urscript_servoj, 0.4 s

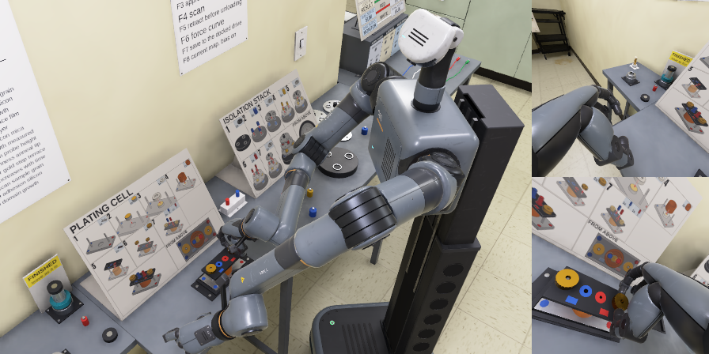R joints 41 7 -64 82 8 -112 121, 524 20 57, 1 0 -100, 57 -82 0, 12, tips 17 26 108, 25 64 109, 6 45 63, -14 43 56. L joints 108 64 -147 98 159 13 30, 637 309 129, 24 -60 -77, -86 -49 12, 23, tips 17 -19 108, 26 -73 109, 6 -44 75, -13 -41 67. Torso joints 754. Base. Camera 505 948 1167, -6 -74 -67, -100 8 0
servoj([0.7167, 0.1199, -1.1245, 1.4324, 0.1389, -1.9580, 2.1074]) # right
rq_move(224) # right
set_thumb([0.017, 0.026, 0.108]) # right
set_index([0.025, 0.064, 0.109]) # right
set_middle([0.006, 0.045, 0.063]) # right
set_ring([-0.014, 0.043, 0.056]) # right
servoj([1.8802, 1.1139, -2.5625, 1.7183, 2.7755, 0.2296, 0.5184]) # left
rq_move(193) # left
set_thumb([0.017, -0.019, 0.108]) # left
set_index([0.026, -0.073, 0.109]) # left
set_middle([0.006, -0.044, 0.075]) # left
set_ring([-0.013, -0.041, 0.067]) # left
set_torso([0.754])
set_base([0.000, 0.000, 0.0000])

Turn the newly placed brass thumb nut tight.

servoj([0.7171, 0.1238, -1.1221, 1.4350, 0.1443, -1.9553, 2.0934]) # right
rq_move(216) # right
set_thumb([0.017, 0.024, 0.108]) # right
set_index([0.026, 0.067, 0.109]) # right
set_middle([0.006, 0.045, 0.064]) # right
set_ring([-0.013, 0.042, 0.057]) # right
servoj([1.8804, 1.1125, -2.5627, 1.7176, 2.7765, 0.2295, 0.5186]) # left
rq_move(194) # left
set_thumb([0.018, -0.019, 0.108]) # left
set_index([0.027, -0.073, 0.109]) # left
set_middle([0.006, -0.044, 0.074]) # left
set_base([0.000, 0.000, -0.0004])
